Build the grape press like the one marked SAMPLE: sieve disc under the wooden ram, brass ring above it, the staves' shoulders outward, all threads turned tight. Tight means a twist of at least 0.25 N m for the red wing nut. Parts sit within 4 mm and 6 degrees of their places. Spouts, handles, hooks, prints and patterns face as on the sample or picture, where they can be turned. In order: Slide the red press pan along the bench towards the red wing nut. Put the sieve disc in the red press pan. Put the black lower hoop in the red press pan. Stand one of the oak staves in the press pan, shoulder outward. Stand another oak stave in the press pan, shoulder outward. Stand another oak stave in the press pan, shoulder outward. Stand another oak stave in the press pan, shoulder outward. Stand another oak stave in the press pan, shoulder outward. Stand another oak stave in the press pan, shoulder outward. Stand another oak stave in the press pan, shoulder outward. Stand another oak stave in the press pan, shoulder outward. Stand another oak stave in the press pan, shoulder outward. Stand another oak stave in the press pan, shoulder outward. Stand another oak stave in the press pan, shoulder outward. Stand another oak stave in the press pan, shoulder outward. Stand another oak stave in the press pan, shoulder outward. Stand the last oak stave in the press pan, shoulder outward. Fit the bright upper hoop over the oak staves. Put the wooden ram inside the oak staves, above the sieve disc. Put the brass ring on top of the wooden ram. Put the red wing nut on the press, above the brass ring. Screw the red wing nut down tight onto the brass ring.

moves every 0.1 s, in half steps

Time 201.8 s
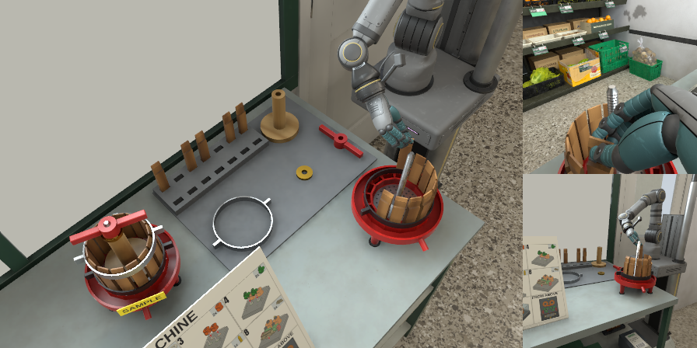C553 R565703419571567478471500404001t513532605i520546605m505545606e583631503

hold
hold
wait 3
R496498498
hold
hold
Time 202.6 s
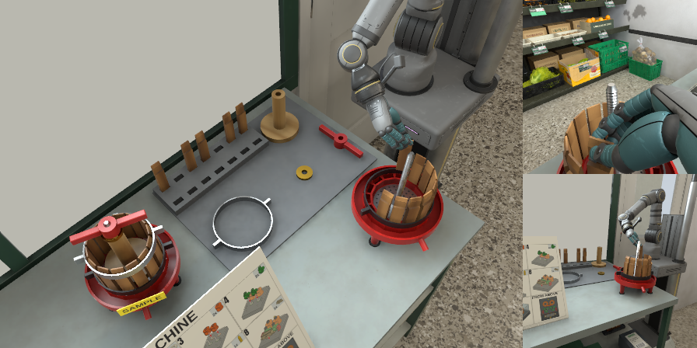C553 R565703419571567478471500404001t513532605i520546605m505545606e583631502

hold
hold
R504496502496496504500
R510496502491494508500
R511504503491494508500
R507516502
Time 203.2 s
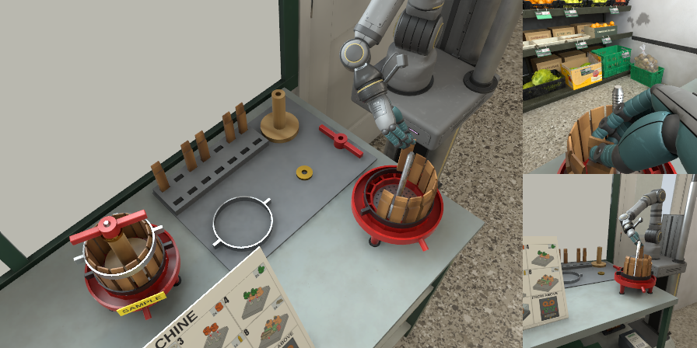C553 R567703419568569477473495404001t513532605i520546605m505545606e584631503

R504524502
R501526501
R504524504
R503520506
R501514504
